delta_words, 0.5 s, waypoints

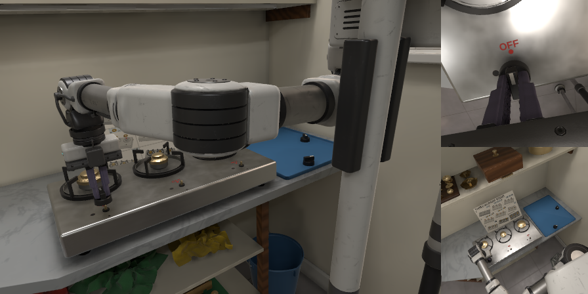R -288 319 610, 1 100 0, 85 0 52, 11. Base. Camera 1269, -2 35 94, 100 6 0

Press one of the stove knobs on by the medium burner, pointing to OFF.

R right 2 down 5 near 1 tipaway 0 close 11 B500499500
